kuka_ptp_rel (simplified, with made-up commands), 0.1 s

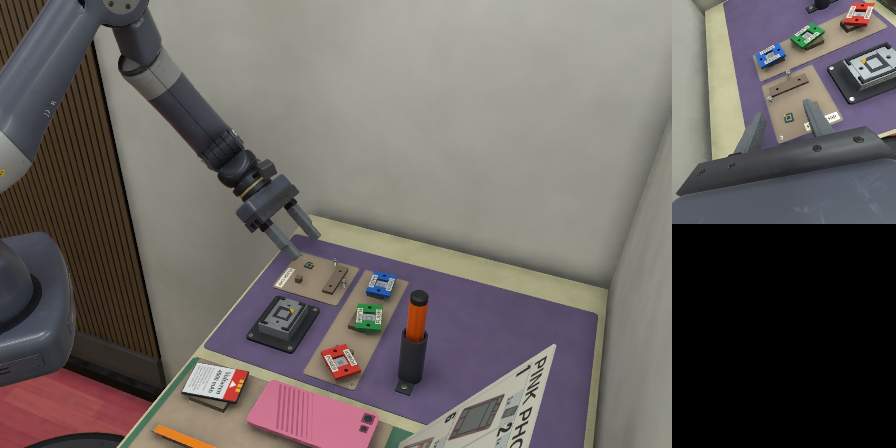R joints -20 54 94 -79 48 -42, 568 9 47, 46 -61 -64, -80 -60 0, 55. Torso joints 524. Base. Camera 267 -829 714, 33 75 -57, 92 -39 1

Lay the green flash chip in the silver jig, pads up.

PTP_REL {A1 0.26, A2 0.64, A3 -0.31, A4 -0.51, A5 -0.19, A6 0.41}
GRIP(23.5)
